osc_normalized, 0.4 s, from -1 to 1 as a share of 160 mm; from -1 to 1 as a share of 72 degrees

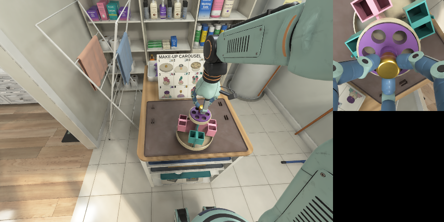R 418 30 1109, 1 -1 -100, -32 95 -1, 22, tips 0 -20 145, 17 9 145, -16 9 145. Base. Camera 49 206 1532, 64 -4 -77, -6 -100 0

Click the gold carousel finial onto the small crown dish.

[0.003, 0.000, 0.012, 0.000, 0.000, 0.000, 0.90, 0.000, -0.031, 0.023, 0.048, 0.025, 0.042, -0.043, 0.023, 0.037, 0.000, 0.000, 0.000]
